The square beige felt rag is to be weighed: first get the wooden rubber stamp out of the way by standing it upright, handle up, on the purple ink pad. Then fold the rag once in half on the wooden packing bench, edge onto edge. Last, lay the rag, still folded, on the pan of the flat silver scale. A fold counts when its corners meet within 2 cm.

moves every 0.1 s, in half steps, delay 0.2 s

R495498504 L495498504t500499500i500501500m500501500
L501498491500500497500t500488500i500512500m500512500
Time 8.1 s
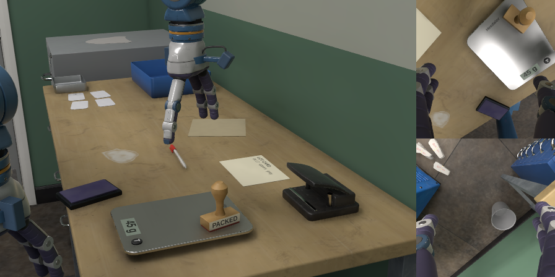C519 R438593379500600500544500590126t500425646i512574647m488574647e371491411 L487574480500600500456500410126t500575645i512426647m488426647e416481515

R497498500 L508506474497500493500
L518516454495500489500t500489500i500511500m500511500
L523528436492500487500t500492499i500511499m500511499
L522536430492500487500t500494500i500511500m500511500
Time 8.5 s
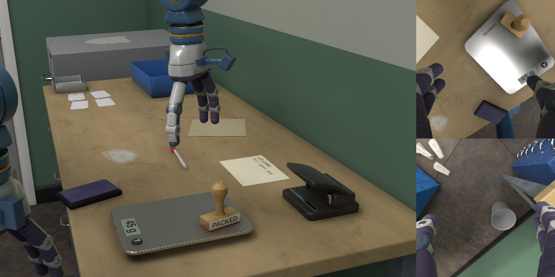C519 R438593379500600500544500590126t500425646i512574647m488574647e371491411 L490575476503600499456501410110t500564646i512437647m488437647e416483513

L521538432493500485500t500494500i500511500m500511500
L515532444494500488500t500494500i500512500m500512500
L501526467496500492500t500493500i500512500m500512500
L489520488t500492500i500512500m500512500
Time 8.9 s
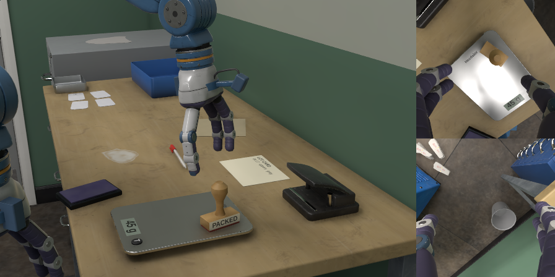C519 R438593379500600500544500590126t500425646i512574647m488574647e371491411 L497582460513599494456501410091t500557646i512449647m488449647e418494505

Lt500492500i500512500m500512500
L475516514t500491500i500511500m500511500
Lt500491500i500505500m500505500
Lt500491500i500504500m500504500
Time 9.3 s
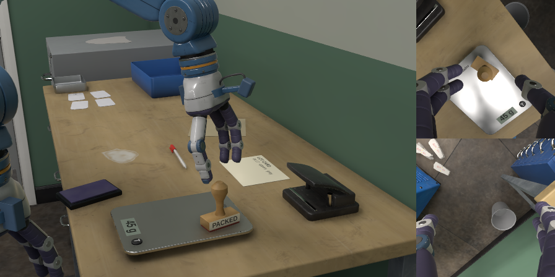C519 R438593379500600500544500590126t500425646i512574647m488574647e371491411 L500582455518598492457500410068t500548646i512463647m488463647e419500502

Lt500489500
L469522520t500497499i500505499m500505499
L468520521t500490498i500510498m500510498
Lt500496500i500502500m500502500
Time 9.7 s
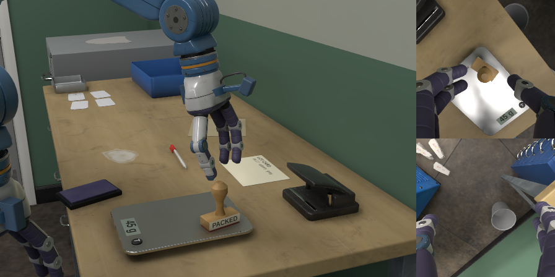C519 R438593379500600500544500590126t500425646i512574647m488574647e371491411 L501582454518598491457500410052t500537646i512468647m488468647e419500502

Lt500489498i500505499m500505499
Lt500501501i500495501m500495501
hold
L470526518t500504501
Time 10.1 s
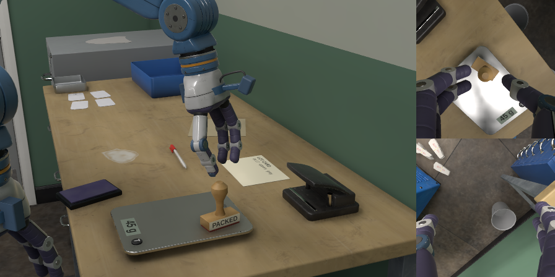C519 R438593379500600500544500590126t500425646i512574647m488574647e371491411 L500582455518598491457500410038t500529644i512474646m488474646e419500502

L467538519
L467554519504502505500
L469566520
L469570520
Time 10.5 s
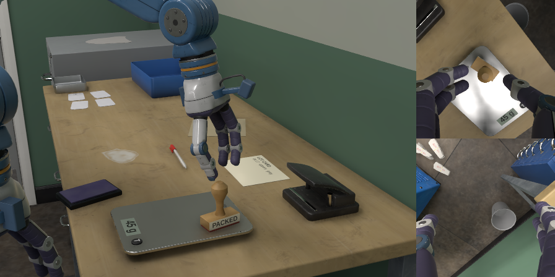C519 R438593379500600500544500590126t500425646i512574647m488574647e371491411 L500584455518598491456500410046t500532645i512469646m488469646e419500502

L470560518
L470548518
L470532518
hold
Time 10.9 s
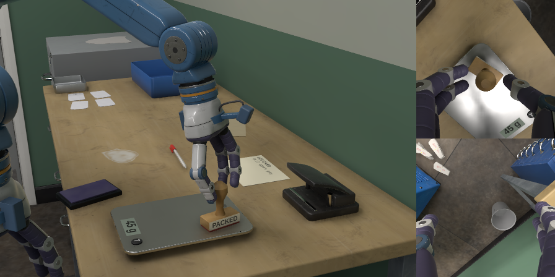C519 R438593379500600500544500590126t500425646i512574647m488574647e371491411 L500594455518598491456500410046t500532645i512469646m488469646e420505502

hold
L470518518503500507500t500499500i500501500m500501500
Lt500495500i500505500m500505500
hold
Lt500495500i500505500m500505500
